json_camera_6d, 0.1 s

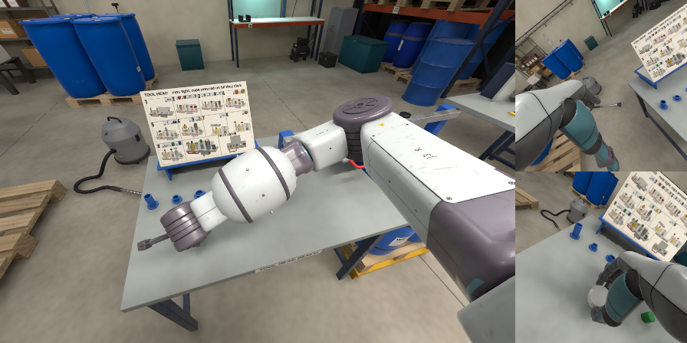R -203 203 638, 0 73 69, -28 -66 70, 45, tips 22 24 153, 34 89 155, 9 90 154. L -648 -32 340, 0 72 70, 25 68 -69, 119, tips 21 14 152, 30 -130 154, 6 -130 154. Base. Head -14 44. Camera 647, 0 -72 -69
{"right": {"position": [-0.203, 0.203, 0.638], "rotation": [-0.961, 0.191, -0.201, -0.277, -0.660, 0.699], "gripper": 0.045, "thumb": [0.022, 0.024, 0.153], "index": [0.034, 0.089, 0.155], "middle": [0.009, 0.090, 0.154]}, "left": {"position": [-0.648, -0.032, 0.340], "rotation": [0.968, -0.175, 0.178, 0.250, 0.676, -0.693], "gripper": 0.119, "thumb": [0.021, 0.014, 0.152], "index": [0.030, -0.130, 0.154], "middle": [0.006, -0.130, 0.154]}, "base": [0.000, 0.000, 0.000], "head": [-0.246, 0.766]}

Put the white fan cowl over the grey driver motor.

{"right": {"position": [-0.196, 0.197, 0.637], "rotation": [-0.961, 0.191, -0.201, -0.278, -0.659, 0.699], "gripper": 0.031, "thumb": [0.023, 0.042, 0.149], "index": [0.033, 0.079, 0.153], "middle": [0.009, 0.080, 0.151]}, "left": {"position": [-0.649, -0.032, 0.340], "rotation": [0.968, -0.175, 0.178, 0.249, 0.676, -0.693], "gripper": 0.119, "thumb": [0.021, 0.013, 0.152], "index": [0.030, -0.130, 0.154], "middle": [0.006, -0.130, 0.154]}, "base": [0.000, 0.000, 0.001], "head": [-0.246, 0.766]}
